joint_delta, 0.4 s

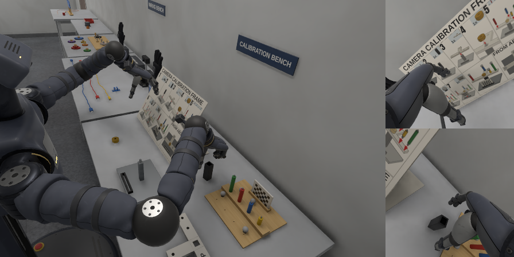R joints 99 48 -90 97 74 -66 40, 618 -202 97, 0 0 -100, 98 22 0, 92, tips 15 -8 124, 23 98 125, 6 102 125, -10 40 66, -21 39 60. L joints 91 48 -57 115 71 -103 57, 510 201 202, 0 0 -100, -100 0 0, 96, tips 15 12 123, 23 -106 124, 6 -106 125, -10 -40 66, -21 -39 59. Torso joints 541. Base. Camera 191 -737 683, 44 70 -55, 87 -49 8

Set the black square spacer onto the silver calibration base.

R463505490510463531517484t500509500i501491500m500492500r500500500l500500500 Lt500500500i500500500m500500500r500500500l500500500 B500500500
